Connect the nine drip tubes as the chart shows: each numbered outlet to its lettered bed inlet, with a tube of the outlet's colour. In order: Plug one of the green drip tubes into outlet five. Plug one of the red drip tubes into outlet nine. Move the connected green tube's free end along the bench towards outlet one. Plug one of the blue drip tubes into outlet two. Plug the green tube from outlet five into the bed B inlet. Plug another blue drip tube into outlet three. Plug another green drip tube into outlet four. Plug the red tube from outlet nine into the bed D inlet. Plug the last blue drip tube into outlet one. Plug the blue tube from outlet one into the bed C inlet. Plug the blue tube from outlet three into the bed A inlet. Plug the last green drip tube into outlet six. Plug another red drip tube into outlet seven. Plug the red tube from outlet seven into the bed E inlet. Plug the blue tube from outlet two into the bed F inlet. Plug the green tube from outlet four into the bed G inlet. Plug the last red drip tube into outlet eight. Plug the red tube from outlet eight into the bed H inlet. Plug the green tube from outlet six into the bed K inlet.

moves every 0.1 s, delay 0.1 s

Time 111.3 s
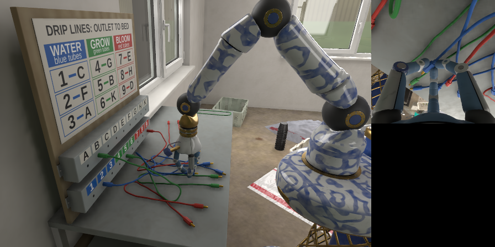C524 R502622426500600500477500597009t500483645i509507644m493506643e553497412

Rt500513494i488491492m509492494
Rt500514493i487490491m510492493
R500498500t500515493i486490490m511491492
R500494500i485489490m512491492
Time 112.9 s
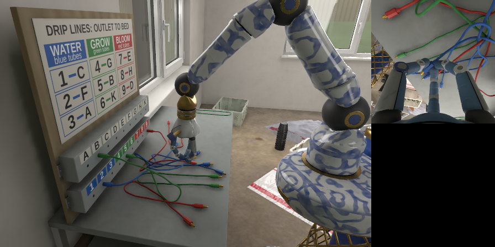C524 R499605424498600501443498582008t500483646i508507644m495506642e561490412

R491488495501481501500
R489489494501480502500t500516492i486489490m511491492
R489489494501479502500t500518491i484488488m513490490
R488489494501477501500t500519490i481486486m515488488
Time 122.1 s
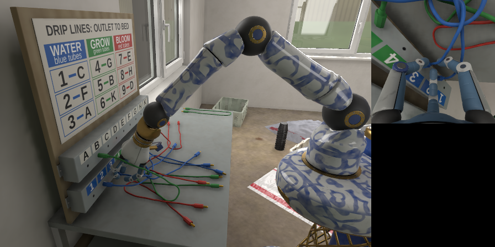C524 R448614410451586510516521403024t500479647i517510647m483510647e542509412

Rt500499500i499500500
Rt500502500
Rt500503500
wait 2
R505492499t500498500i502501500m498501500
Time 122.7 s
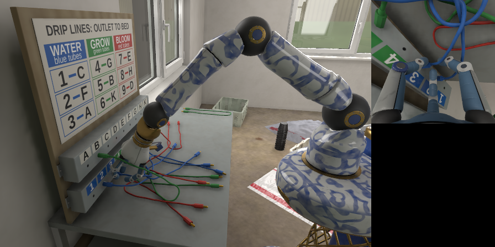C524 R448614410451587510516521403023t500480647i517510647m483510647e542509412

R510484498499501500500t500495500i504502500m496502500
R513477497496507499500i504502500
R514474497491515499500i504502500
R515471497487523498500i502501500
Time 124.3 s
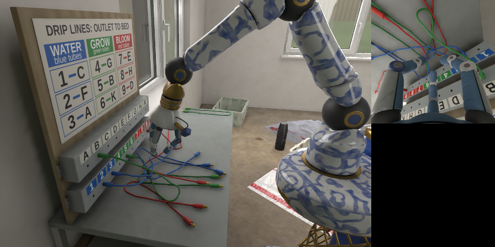C524 R481592413476597505403476495033t500475647i521512647m479512647e564488410

R522510509491538495500
R523510509492538495500
R523510510493538495500
R524511510494538495500
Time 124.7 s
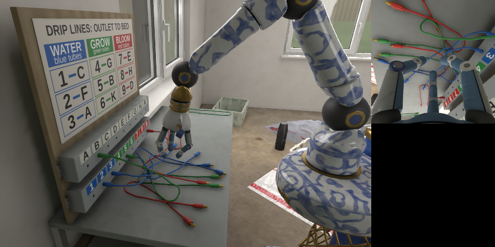C524 R491597417485599503415485551033t500475647i521512647m479512647e566487408

R526512509494538494500
R528513510495539494500
R529513511497538494500
R528512511498534495500
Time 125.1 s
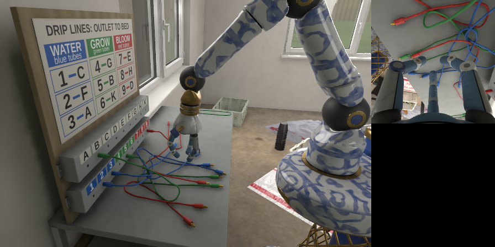C524 R502602421494600501457496590033t500475647i521512647m479512647e566486407

R527512510498528496500
R526512510499520497500
R525512510500512498500
R527513510500506499500
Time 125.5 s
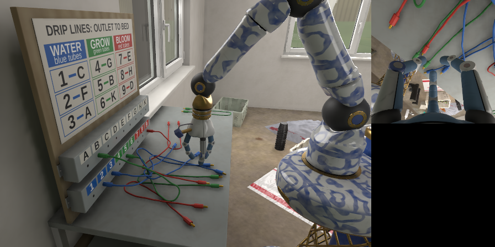C524 R514608425499600500492500600033t500475647i521512647m479512647e568486407

R528515510
R520516508
R511515504
R504510501
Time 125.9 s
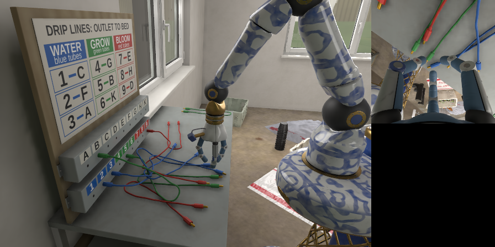C524 R524614429499600500496500600033t500475647i521512647m479512647e567486410

hold
hold
hold
hold
R500508501
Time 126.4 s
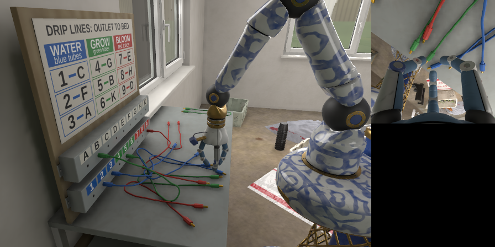C524 R524616429500600500496500600033t500475647i521512647m479512647e567486410

R499516501
R499521501
R499522500500499500500
R500519500
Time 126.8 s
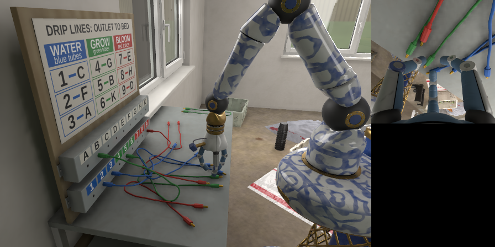C524 R524624429500600500495500600033t500475647i521512647m479512647e560491412

R500515500
R500508500
hold
Rt500506500i496498500m504498500
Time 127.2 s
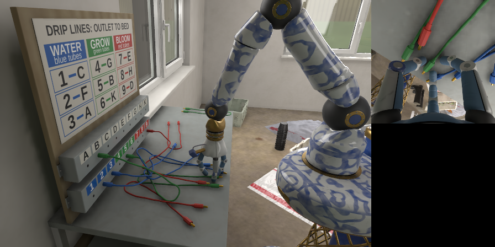C524 R524628429500600500495500600032t500476647i521512646m480512646e558493413

hold
hold
Rt500506499i496497500m504497500
Rt500506499i496497500m504497500
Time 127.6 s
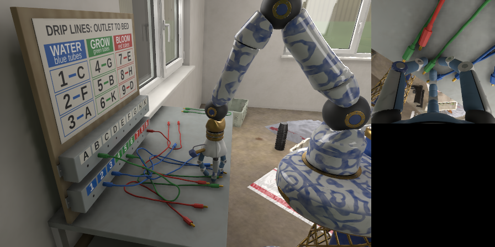C524 R524628429500600499495501600023t500480647i517510646m483509646e558493413

Rt500506500i496498500m504498500
Rt500500501i496498500m502500500
Rt500499500i495498500m500501500
Rt500505498i495497498m505497498
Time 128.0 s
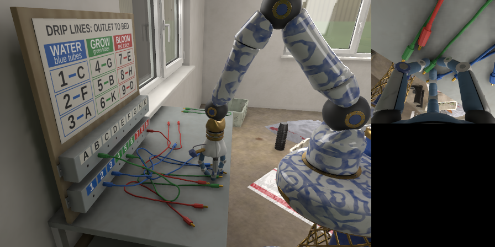C524 R524628429499600500495500600018t500483647i515508647m485508647e558493413

Rt500513494i485492492m515491492
R501503500t500521489i478487484m524486484
Rt500522488i478486483m524485483
Rm519486485
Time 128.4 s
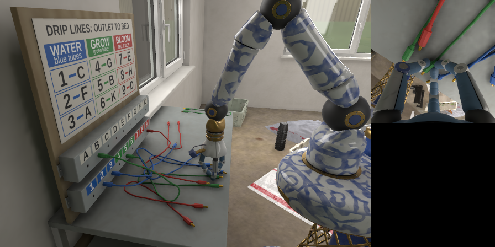C524 R524628429499600499495501600007t500485646i507507643m495507643e558493413

Ri482487486m516487487
R501500501
R501496501
R500491501t500519490i485488488m513488489
R500488500t500515493i489491492m509490493
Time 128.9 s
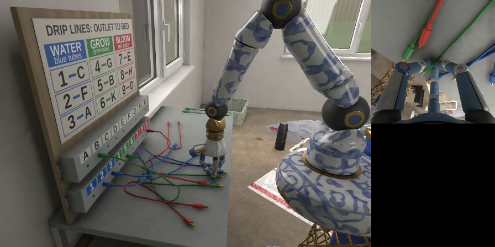C524 R524626429500600500495500600006t500485646i507507643m495507643e559492413

R500488500
R500490500
R500493500t500516492
hold
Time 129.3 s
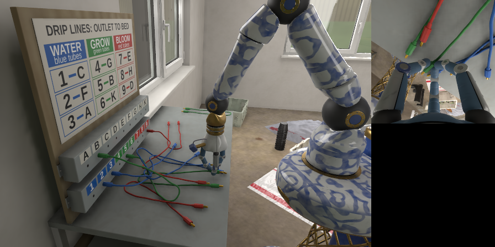C524 R524622429500600500495500600007t500485646i507507643m495507643e562490411

hold
hold
R499495500
R499489500
R499486500500499500500
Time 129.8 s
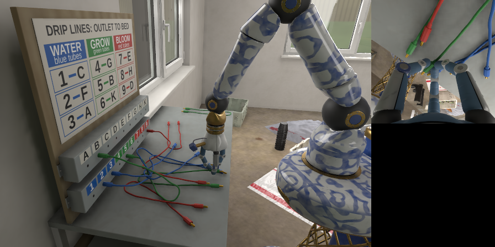C524 R524620429500600500495500600007t500485646i507507643m495507643e564488411

R498486500500497500500
R498486500500494500500
R498486500500492500500
R498486499500490500500
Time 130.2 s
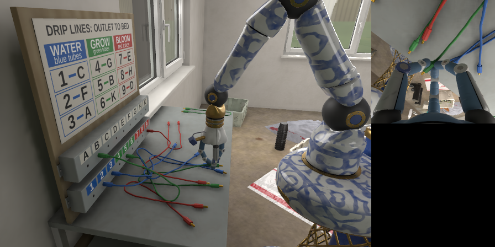C524 R523614429500600500489500599007t500485646i507507643m495507643e568486410

R497485499500488501500
R497485500501487501500
R497485500501486501500
R496485499500485501500
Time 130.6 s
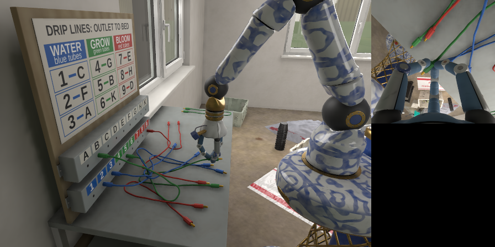C524 R522608429498600501471499596007t500485646i507507643m495507643e573483410

R496484499500484501500
R495484499500483501500
R493485499501482501500
R491487499501481501500
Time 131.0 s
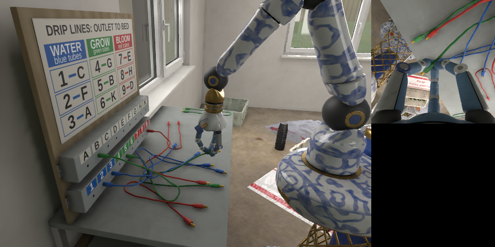C524 R520601429497600500448498586007t500485646i507507643m495507643e577481410

R488489498501479501500
R485493498501478501500
R483497498501477501500
R482499497501476502500
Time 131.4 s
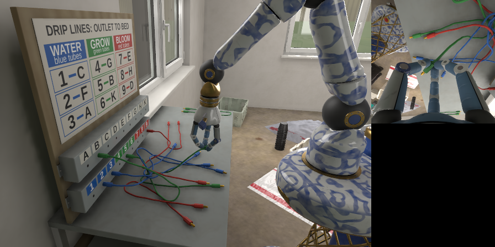C524 R514597428495600501424496565007t500485646i507507643m495507643e576481411

R482500497502476502500
R481501497502475502500e491505507
R481501497502473502500e491506508
R481501498503472502500t500517491i487490491m511489491e491506507
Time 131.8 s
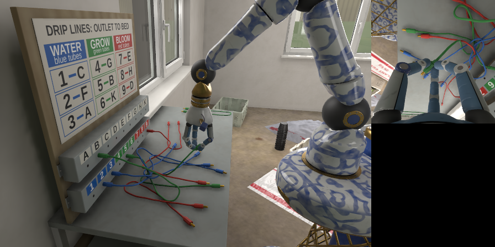C524 R506597427493600501406492533007t500485646i507507643m495507643e572484413

R480500497503471502500t500519490i485488489m514488489
R479501496503470502500t500521488i483487487m516486487
R478501497503470502500t500522488i482487486m517486486
R478501497504469502500
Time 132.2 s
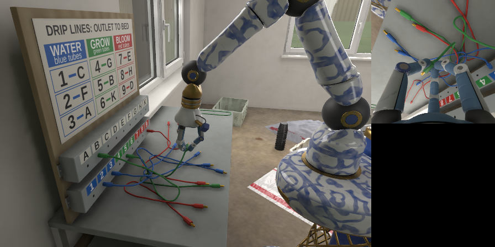C524 R497598425490599502401490488006t500486646i507507643m495507643e567487416

R477500496504467502500
R476500496505466502500
R475501497505466502500
R474502496506466502500
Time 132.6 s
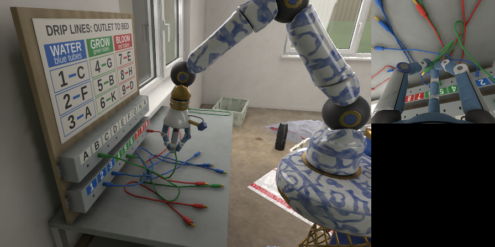C524 R487598424486599503419490442006t500486646i506507643m495508643e562491419

R472501496506466502500
R470502496506465502500
R469504496506465502500
R469509497506468502500
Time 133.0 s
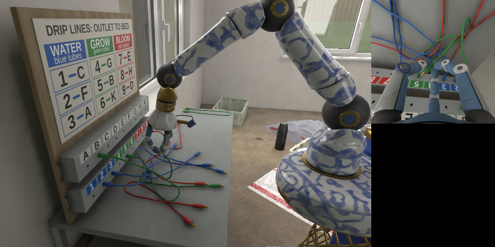C524 R474599422483598504459496409006t500486646i506507643m495508643e555498423

R471513500506472501500
R475516502505480501500
R479518502503487501500
R479522503501494501500
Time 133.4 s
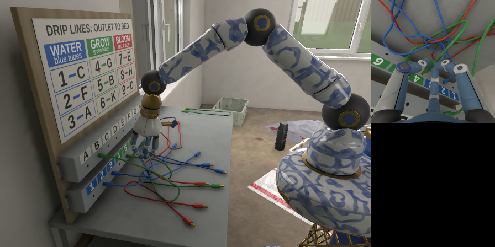C524 R462605423481598504494503400006t500486646i506507643m495508643e546508425

R478526505t500519490i485488489m515487489
R482524504t500516491i488489491m512488491
R489518502t500518490i485488489m514487489
R495509501t500517491i487489490m512488490
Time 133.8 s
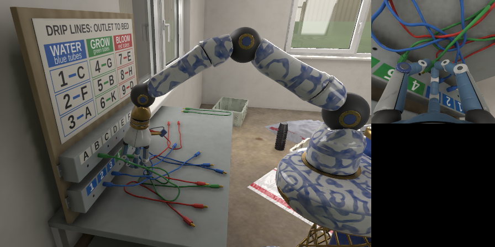C524 R454615424481598504497504400006t500486646i507507643m495508644e539518425

Rt500515492i489490492m510489492
R500500500
hold
R500499500t500516492i488489491m511489491
R498495500500499497500
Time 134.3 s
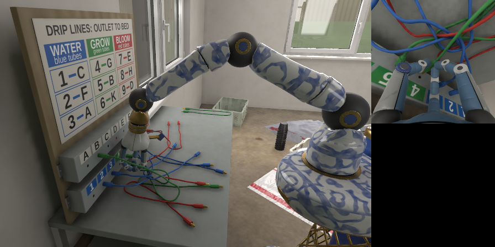C524 R454616424480598504497504400006t500486646i507507644m495508644e539519425

R496491501499498495500t500516491i487489490m512488490
R495494501499499496500
R495498501
R495501501
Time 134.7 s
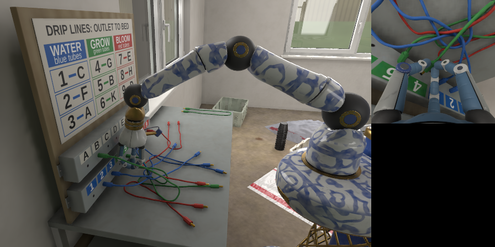C524 R452614425485599503499503400006t500486646i507507643m495508644e537523425

R494501502
R495500501501500502500
R496498500501500504500
R496496501501500507500t500517491i485488489m513487489
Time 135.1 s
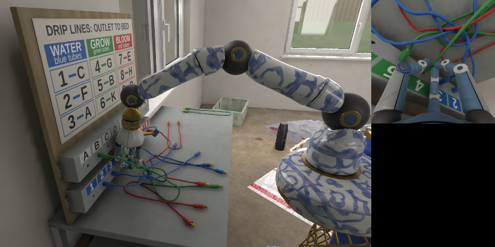C524 R450614425484599504499504400006t500486646i507507644m495508644e536523425

R495497501502500509500t500520489i483487487m515486487
R494497501502500510500t500522487i480485484m517485484
R494498500502500510500t500523486i479485483m519484483
R494499501502500511500
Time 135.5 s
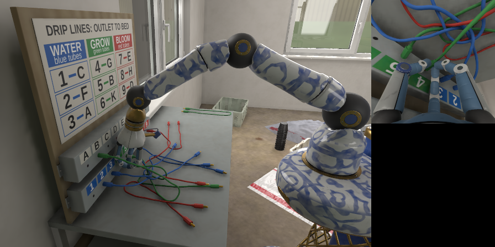C524 R449613425472596506498506400006t500487646i507507644m496508643e539518424

R493499501502500510500
R492499501502500510500
R491499501502500510500
R490500501502500508500
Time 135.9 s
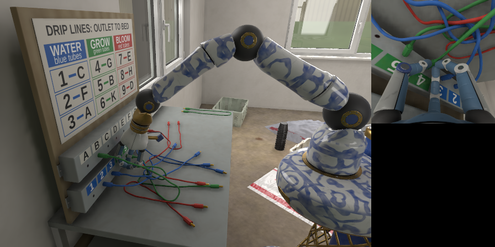C524 R448613425460591509497508400005t500489645i510508645m499508642e542513422

R491502501501499507500t500517491m512486488
R491503501t500514492i476485483m507492493
Ri475484483m507492493
Rt500515491i474483481m508491492
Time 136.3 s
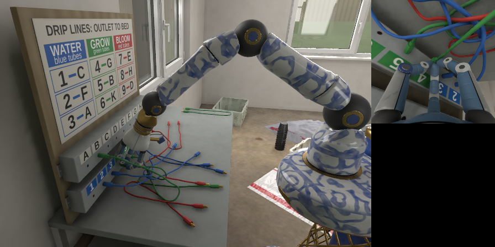C524 R448612425455589510497509400003t500492644i513509646m503502638e542511421

Rt500516490i473483480m509491491
R492503501t500517490i472482480
R495503500
R499503499
R500503499t500511494i479486486m504494496
R499503500500500501500t500499500i493494496m492501504
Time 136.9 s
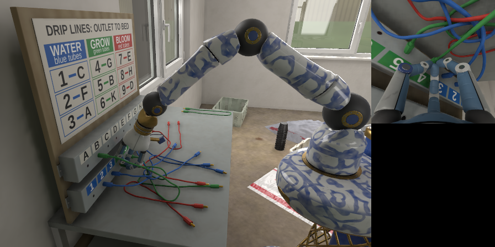C524 R448613425454588510497509400001t500492644i512509646m503502638e543510420

Rt500491502i503500500m483507507
Rt500491503i504500501m482507508
Rt500491503i505501502
R500502501501499500500t500494502i505500501
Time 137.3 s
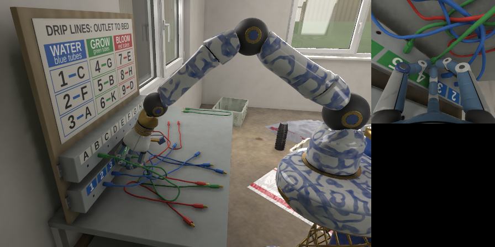C524 R448613425453588510497509400015t500484646i513509646m488507645e543510420

R506501500503495500500t500496501i504500501
R512501500506490500500t500499500i501500500
R515500500507487501500t500501500i499500500
R514500500507488500500
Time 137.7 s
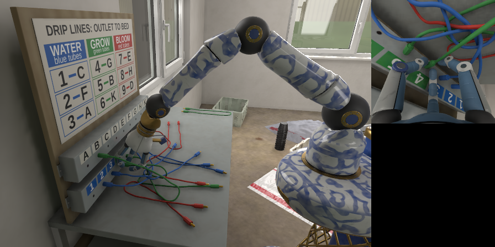C524 R451613425452587511507515401022t500480647i517510647m484509647e545507419

R509500500504493500500t500502500
Ri499499500
hold
hold
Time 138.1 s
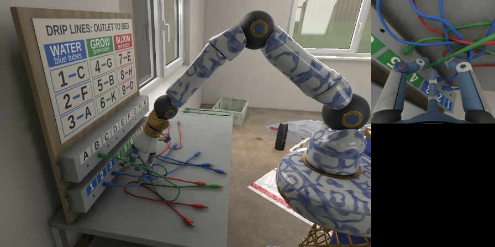C524 R454614425451587510515520403020t500482647i516509647m484509647e546506419

R500500501500499500500t500506500i495497500m505497500
R499500502
Rt500506499i494496499
Rt500504498i494496497m505497498
R497500500t500511494i485491491m514492491
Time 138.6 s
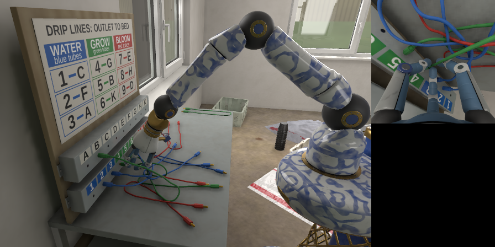C524 R454614425451587510516520403010t500488647i512507647m489507647e546506419

R495501499t500517491i478487485m522487485
R493501499t500516491i479487486m520488486
R491500498t500516491i479488486m519487486
R490500499t500516491i479487486m520486485
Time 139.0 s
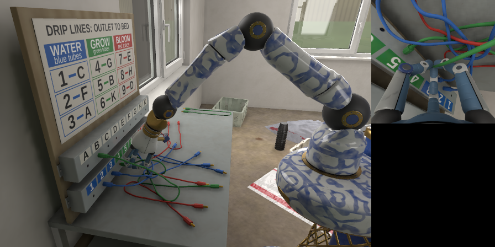C524 R453614425451587510516520403002t500491645i508505644m494506645e545507420

R489500500t500517490i479487485m520486484
R487501500t500517489i478486484m520485483
R485501499t500518489i477486483m521484483
Rt500519488i477485482m521484482
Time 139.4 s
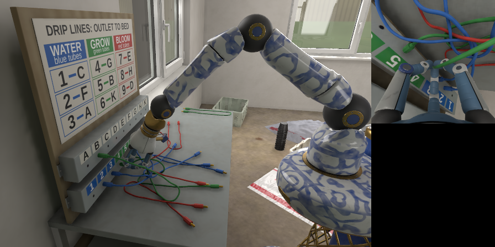C524 R451614425452587510516520403002t500492645i507505644m495507644e544509420

R489500498i476485482m521483482
Rt500520487i475485480m521483480
Rt500521487i474484480m522482480
R490500498t500521486i474484479m522482479
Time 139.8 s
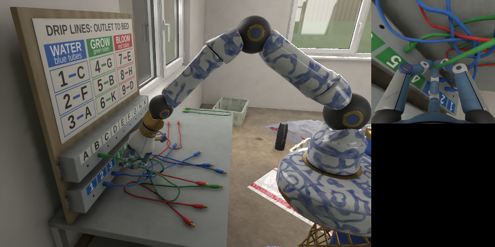C524 R451614425452587511515520403001t500492645i507505644m496507644e544509420

R495500497
R500500496t500521487m522483480
R500500496t500514491i481489486m515488487
Rt500501498i496497497m499497498
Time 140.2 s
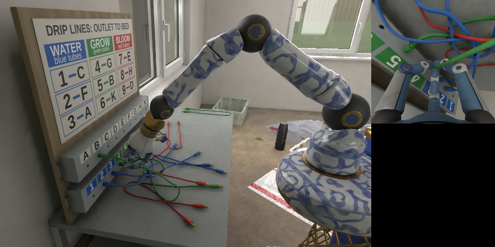C524 R452614425451587510515520403000t500491645i508505644m497507643e545508419

R498500497t500491501i507504502m488503503
Rt500490502i509506503m486504504
Rt500491502i509506502m484504505
Rt500493501i505504501m493502502
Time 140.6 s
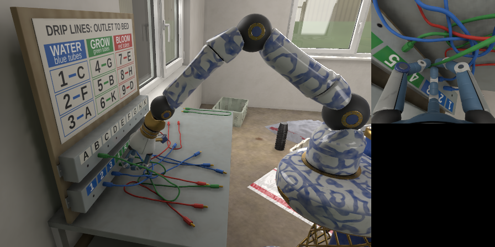C524 R451614424451586510516520403017t500483646i514508646m487509646e544508419

Ri501501500m498500500
Rt500500501
Rt500502500i499499500
Rt500503500
hold
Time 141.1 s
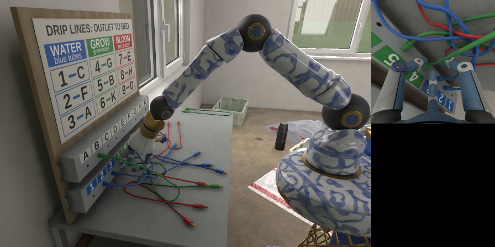C524 R451614424451587510516520403023t500480647i517510647m483510646e544508419

hold
R504493499500501500500t500495500i504502500m496503500
R509486498499503500500
R512482497495509499500
R514483497490517498500i502501500
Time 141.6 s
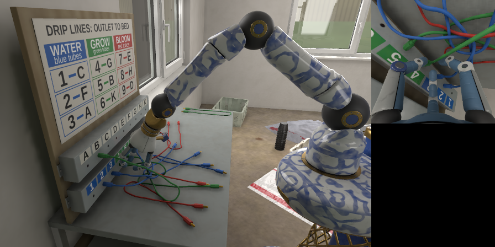C524 R454610423451587511512519403030t500476647i520511647m480512646e548504418

R516483497486525497500
R518483496484530497500
R519485496483533497500
R520488497483534497500
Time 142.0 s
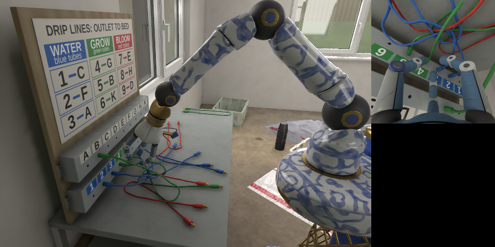C524 R461603422458590509475498403033t500476647i521512647m479512646e553497417

R520492497484535496500
R520495497485535496500
R519499498486535496500
R519501498487536495500
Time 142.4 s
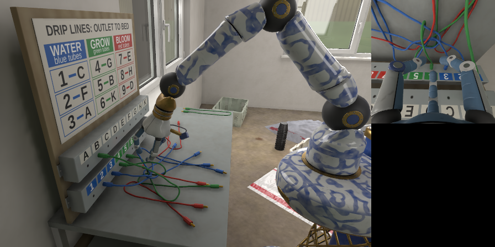C524 R470600421466594507430480432033t500476647i521512647m479512646e557494414

R519502498488536495500
R519503498488536495500
R518504499489537495500
R518505499490537495500
